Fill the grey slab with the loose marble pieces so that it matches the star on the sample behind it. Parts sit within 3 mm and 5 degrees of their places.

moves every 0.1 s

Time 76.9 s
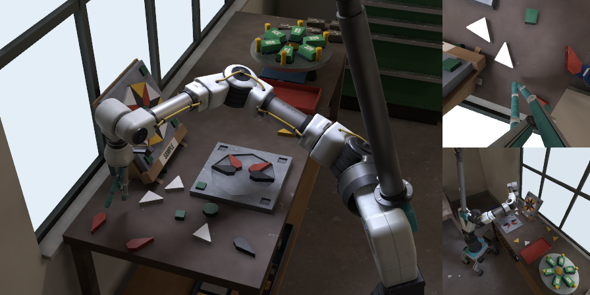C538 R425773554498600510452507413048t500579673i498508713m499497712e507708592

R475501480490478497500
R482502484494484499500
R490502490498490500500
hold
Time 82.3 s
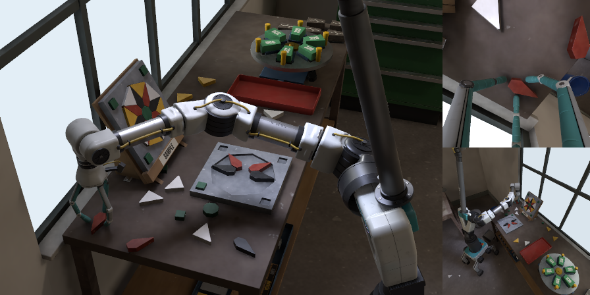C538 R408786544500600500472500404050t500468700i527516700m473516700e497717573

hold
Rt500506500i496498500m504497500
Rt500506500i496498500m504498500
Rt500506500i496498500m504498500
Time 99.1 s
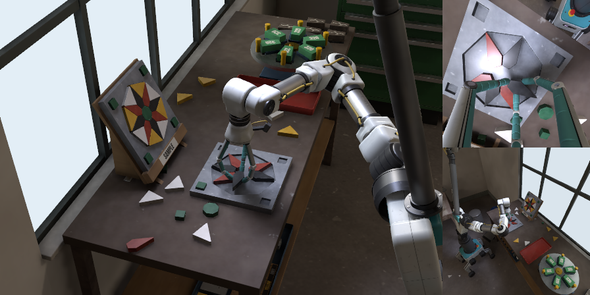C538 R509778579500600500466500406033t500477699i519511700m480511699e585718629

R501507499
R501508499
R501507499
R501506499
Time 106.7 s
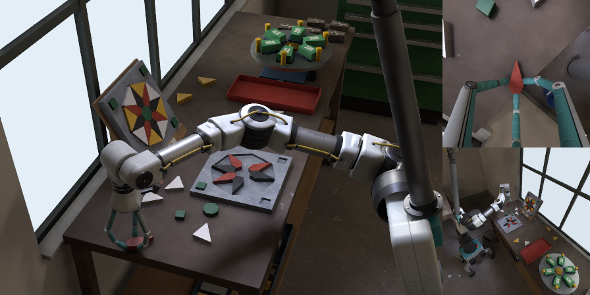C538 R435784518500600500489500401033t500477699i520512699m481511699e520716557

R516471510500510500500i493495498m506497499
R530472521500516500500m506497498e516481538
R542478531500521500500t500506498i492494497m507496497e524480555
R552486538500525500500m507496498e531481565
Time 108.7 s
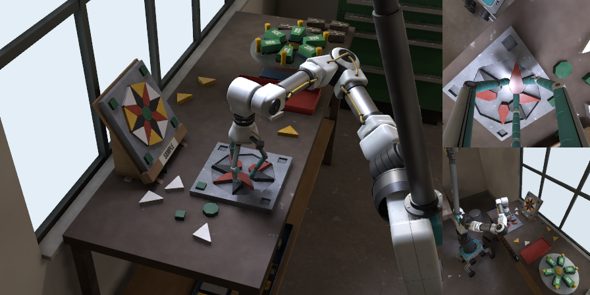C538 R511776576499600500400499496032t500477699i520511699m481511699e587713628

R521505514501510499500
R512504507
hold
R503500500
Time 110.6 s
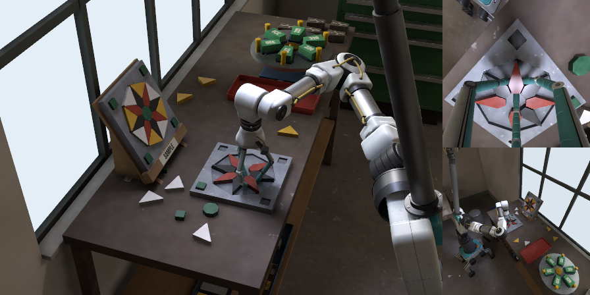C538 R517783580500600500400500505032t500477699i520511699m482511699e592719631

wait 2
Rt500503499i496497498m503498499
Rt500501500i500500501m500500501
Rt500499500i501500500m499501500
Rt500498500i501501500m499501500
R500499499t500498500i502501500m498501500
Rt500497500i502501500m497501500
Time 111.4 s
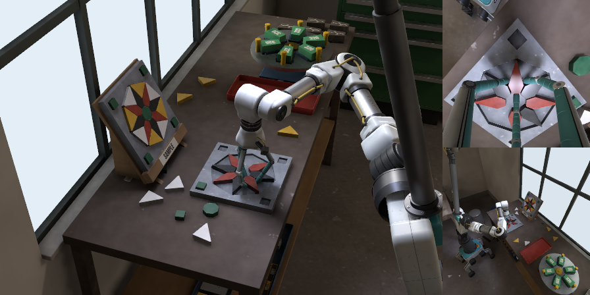C538 R517783580500600500400500505037t500474699i522512699m480512699e592719631

Rt500498500i503502500m496502500
hold
hold
hold
R501493499t500499501
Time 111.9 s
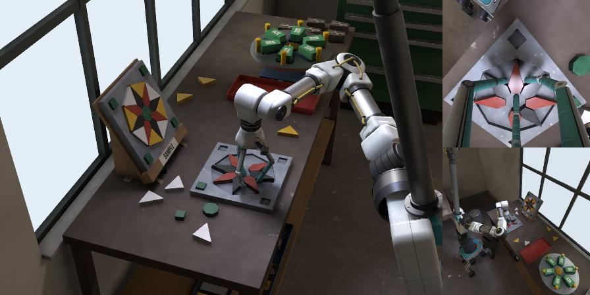C538 R516783580500600500400500505043t500472699i525514700m476514699e592719631

R501486499t500496501i502502500m497502500
R501475499t500496500i503502500m496502500e501490498
R501467499m497502500
R501466498
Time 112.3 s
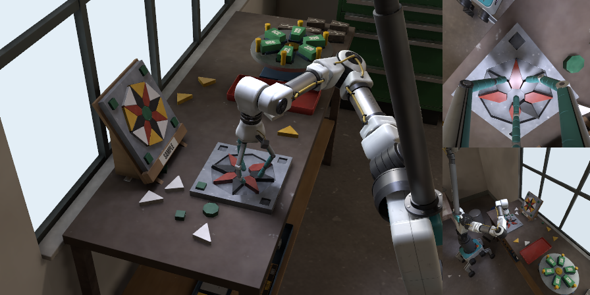C538 R516776580499600500400499505051t500468699i528516700m472516700e592717630

R501470498
R501480499
R501488499
R501494499
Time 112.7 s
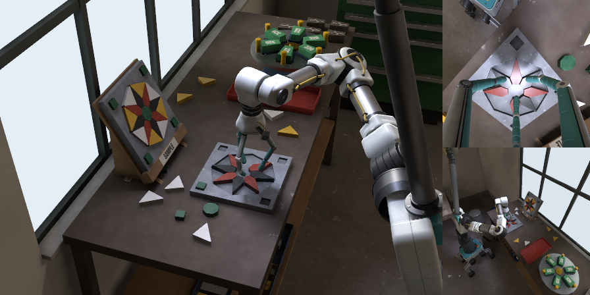C538 R517770580500600500400500505051t500468699i528516700m472516700e592714630

hold
hold
B500500499
B496497489
B490493472
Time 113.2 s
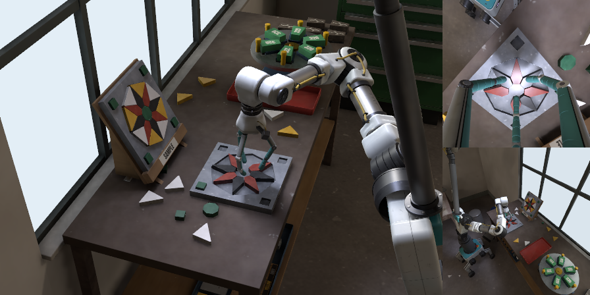C538 R518770581500600501400500506052t500468699i528516700m472516700e594714630

B484489455
B480487445
B480487445
B483489453
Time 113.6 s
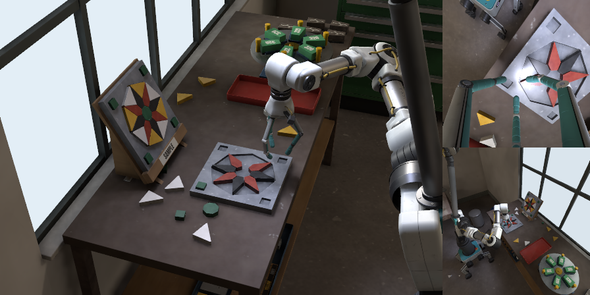C538 R542770602500600500402500521052t500468699i528516700m472516700e624714639

B489493468
B496497484
B507497484
B517493470
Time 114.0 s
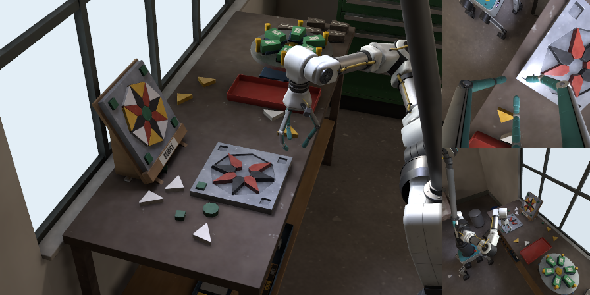C538 R553770610500600500404500528052t500468699i528516700m472516700e637714641

B526488453
B530484445
B529484446
B523488457
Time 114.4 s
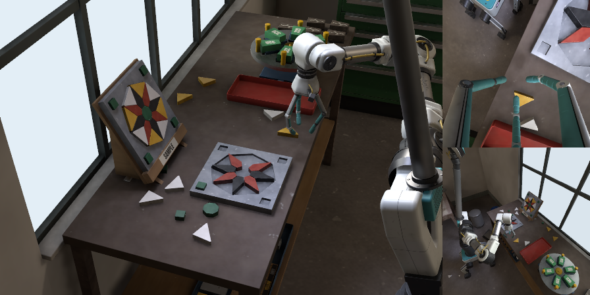C538 R563770632500600500409500542052t500468699i528516700m472516700e652714650

B514494474
hold
hold
hold
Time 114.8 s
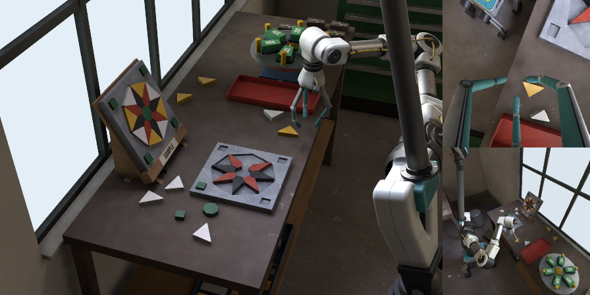C538 R567770638500600500411500546052t500468699i528516700m472516700e655714653

hold
hold
hold
R501499500
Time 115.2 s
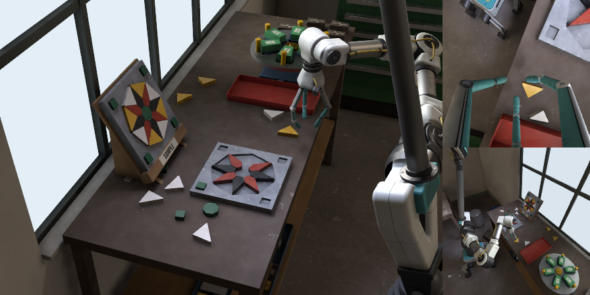C538 R566770638500600500411500546052t500468699i528516700m472516700e655714653

hold
hold
hold
R501499506i499499500m501499500
R501499515500502500500i499500500
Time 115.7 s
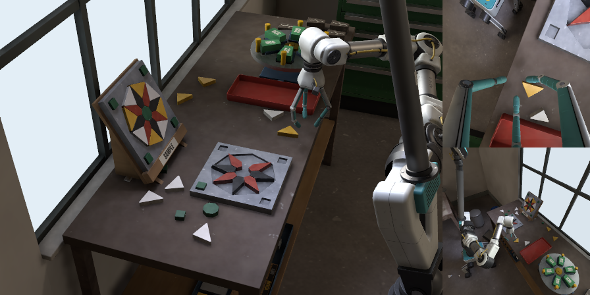C538 R566770639500600500411500546051t500468699i528516700m472516700e656714653

R501500530500508500500
R501500542500516500500
R501501554500523500500
R502501562500529500500m499500500
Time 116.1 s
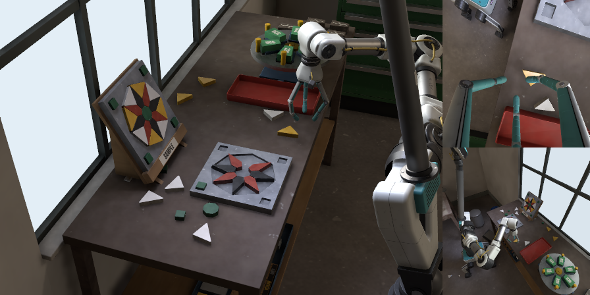C538 R566770650500600500418500557050t500468699i527516700m473515700e656716653

R502501567501533500500e498503501
R502501569501536500500e495500501
R502500569501537500500i501500500e491497501
R502500569501537500500
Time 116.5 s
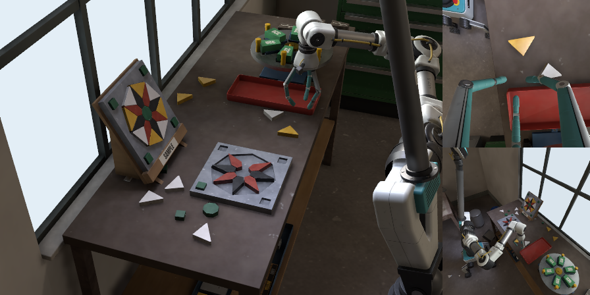C538 R567771672500600499444501583051t500468699i527516700m472515700e655716653

R502501569501537500500
R502501569502536500500
R502502565502533500500
R502502559502528500500e471494503
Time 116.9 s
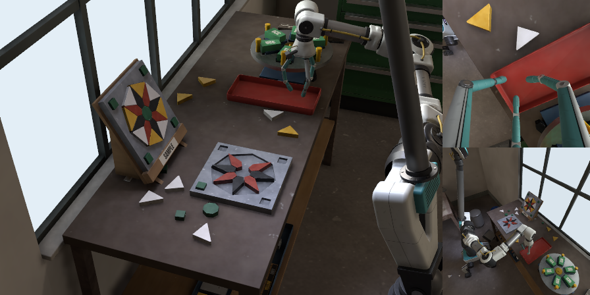C538 R567772694500600499481501598051t500468699i528516700m472515700e649715654

R502502546501522500500
R502502533501515500500
R501501519501509500500
hold
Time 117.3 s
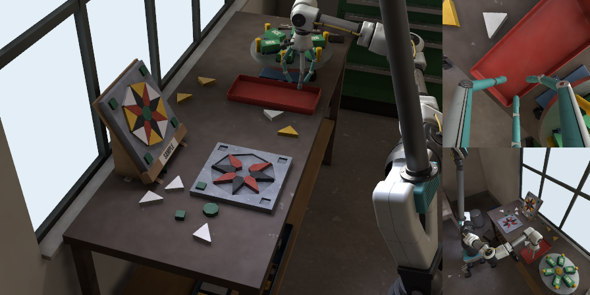C538 R567773707500600499501501600051t500468699i528516700m472515700e643714654

hold
hold
hold
Rt500501500
Rt500511504i495498504m505498504
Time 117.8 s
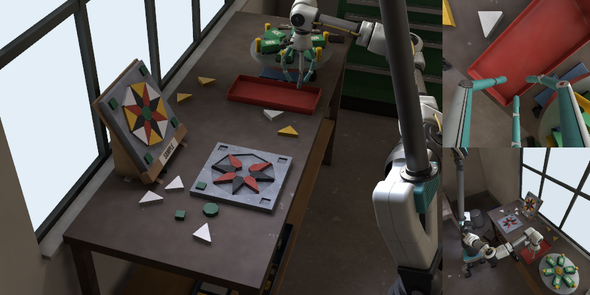C538 R567773708500600500502500600051t500468699i528516700m472515700e642714654

Rt500546503i485495509m513492510
Rt500576492i477492511m520488511
Rt500591470i477492507m520487507
Rt500556475i482493502m517490502
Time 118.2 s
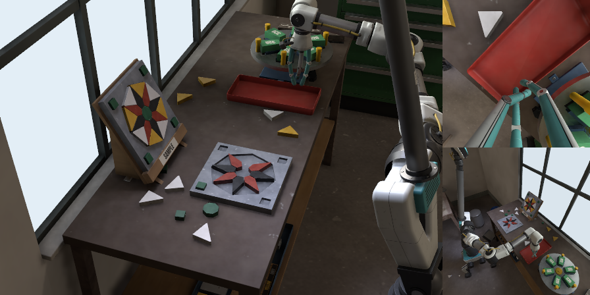C538 R567773708500600500502500600037t500551692i507510712m490505712e642714654

Rt500522486
Rt500504497i492496499m508496499
Rt500493505i454471475m546475475
Rt500474516i417444386m585454385
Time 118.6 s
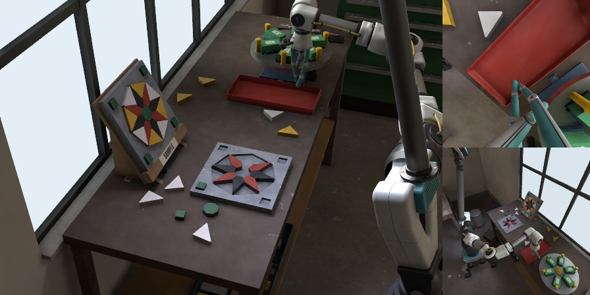C538 R567773708500600500502500600057t500572679i486500708m513488707e642714654

Rt500455522i460469311m541482310
Rt500449520i530514323m467530331
Rt500450520i536529372m453541391
Rt500446527i533530403m461529431
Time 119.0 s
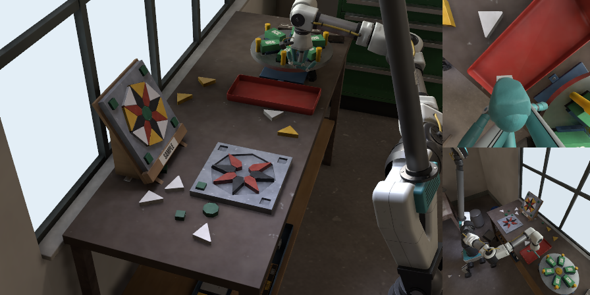C538 R567773708500600500502500600109t500570674i453464595m545472561e642714654

Rt500447528i526527413m479518447
Rt500446530i521524418m482515452
R501499498t500445531i520523420m482515453
R503504498501499500500t500443533i521523421
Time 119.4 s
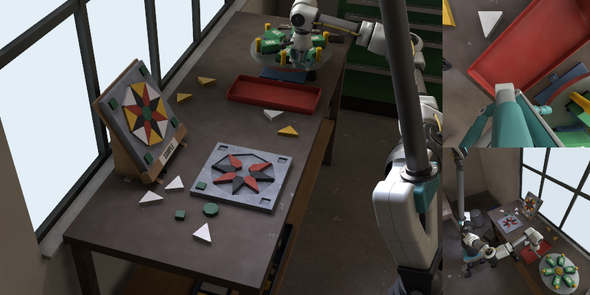C538 R567773708500600500502500600098t500576664i459467587m532481553e642714654

R505509499502498500500t500443533i521523422m481516452
R509519500503496499500t500442535i523524420m480516452
R512526502504495499500t500440536i522523421
R515533504504493499500t500442535i521523424m480517452
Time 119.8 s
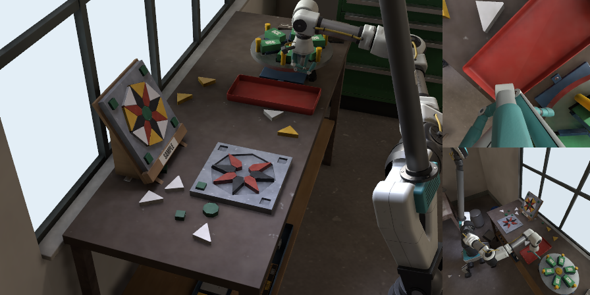C538 R569778709501600503499497600099t500579659i460467586m532482552e645716655

R516535509504493499500t500439537m482518454
R515530517504494499500t500431543i523522423e504510502
R512524524t500428546m482517455
R509515524502498500500i521522426
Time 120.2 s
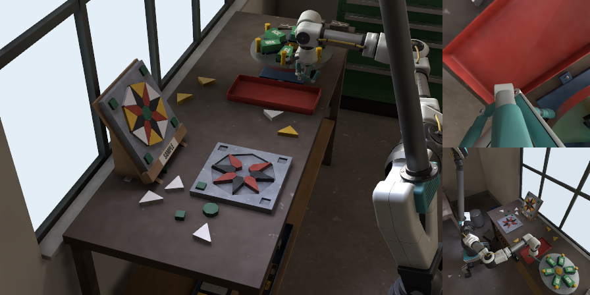C538 R574789713502600506492494599098t500578659i460467586m532482552e649720655

R507509522t500432540
R504504513t500425542i524522425
Rt500422544i519521427
Rt500422543i521522426
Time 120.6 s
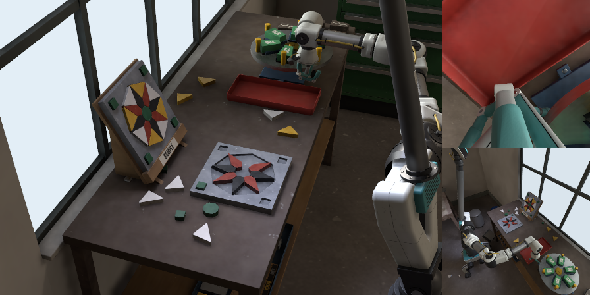C538 R575792719501600507491493599098t500578660i460467586m532482552e647721656

Rt500428542i520521427
Rt500434540
Rt500418545i517520424
Rt500432539i517520425
R501500499499500500500t500433539i521521427
R502502501497500501500t500432540i517520424
R503503503496500502500t500429542i521520427
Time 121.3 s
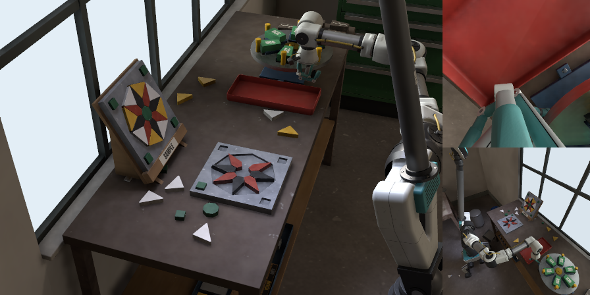C538 R575792720501600506491494599098t500578658i460467586m532482552e647721656

R505505506496500502500t500428542i521521427
R508506509t500440537i522521424
R511506512t500436538i521522426
R513504514499500500500t500436540i520520426
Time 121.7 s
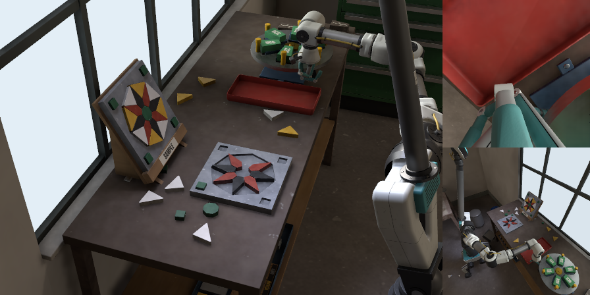C538 R577794722500600502492498600099t500580655i460467586m532482552e645722656

R513502515t500430544i522521424
R512500514t500429545
R510499511i521520426
R508498507t500438539i522521424
